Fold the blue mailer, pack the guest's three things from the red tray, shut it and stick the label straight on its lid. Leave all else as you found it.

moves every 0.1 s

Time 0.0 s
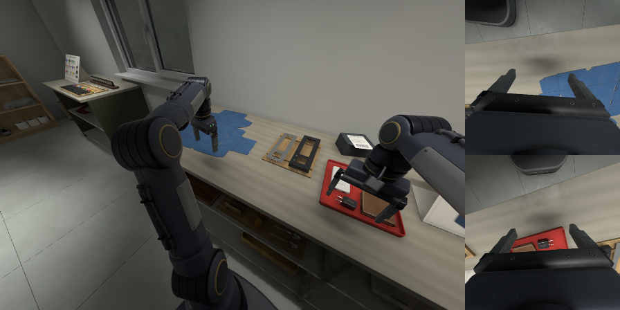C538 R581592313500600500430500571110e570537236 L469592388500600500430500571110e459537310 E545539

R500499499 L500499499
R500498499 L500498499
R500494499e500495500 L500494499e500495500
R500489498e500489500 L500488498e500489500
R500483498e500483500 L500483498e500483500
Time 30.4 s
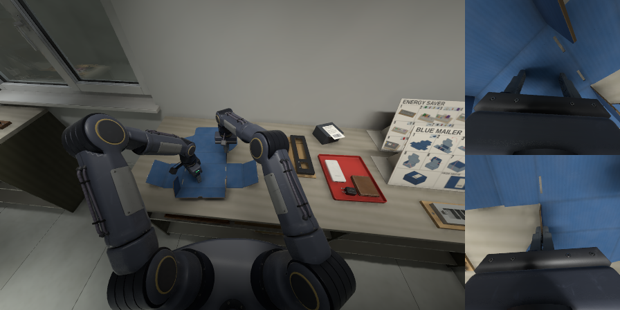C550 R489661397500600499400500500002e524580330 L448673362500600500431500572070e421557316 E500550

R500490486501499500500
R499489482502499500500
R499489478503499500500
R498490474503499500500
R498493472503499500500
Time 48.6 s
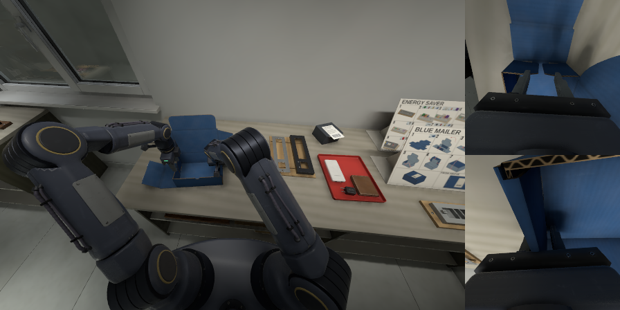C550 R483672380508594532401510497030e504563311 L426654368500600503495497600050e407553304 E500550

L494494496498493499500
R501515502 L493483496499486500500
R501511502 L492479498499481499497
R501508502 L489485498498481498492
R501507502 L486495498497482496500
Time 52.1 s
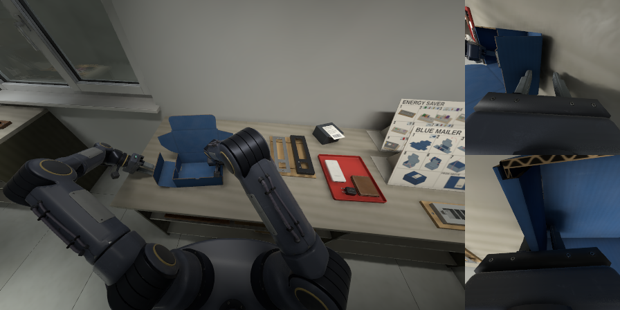C550 R484671380509594533401511497030e504562310 L400662365571570506430571496050e383579301 E500550

L529479501500500500533e506480494
L539480502
L546482502
L547486502
L542491502
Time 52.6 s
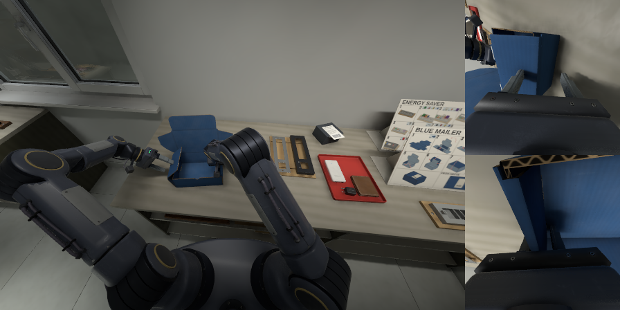C550 R484672380509594533401510497030e504563310 L420654366571571506429571496076e388568299 E500550

L534494502
L529496502500500501500
R502508501502501499500 L522499503502500507497
L514503504504499513500
L508505505505498517500
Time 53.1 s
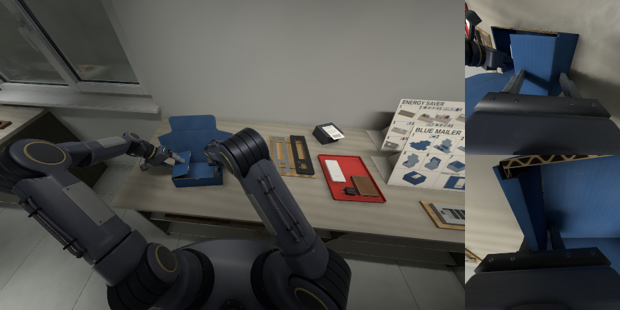C550 R484672380509594533401511497030e504563309 L432653368562578509422562498073e394562300 E500550

L504506505505498519500
L502506505504498519500
L502505506504498519492
L503506506505498519500
L503506507506498519492
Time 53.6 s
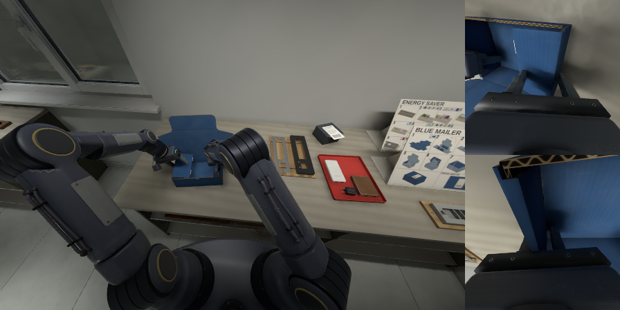C550 R484672380509594533401511497030e504563310 L432657371532593518405533499061e405552301 E500550

L501509508506497518500
L502512509507496518489
L500515509507496518500
L502516509507496516490
L499517509508497511490
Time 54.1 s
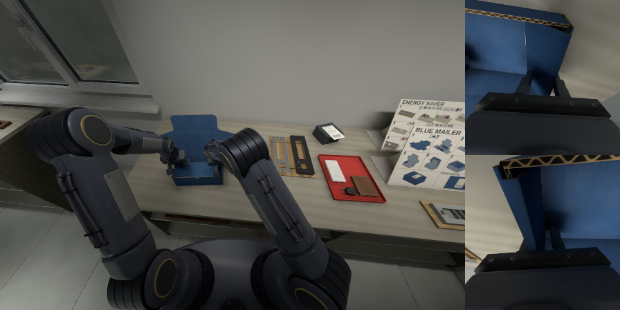C550 R484672380509594533401511497030e504563310 L430662375500595530400501494041e424547306 E500550

L500518508507498506486
L497519505504499504500
L498518501501498504490
L495518499500498505490
L495517499500498505490
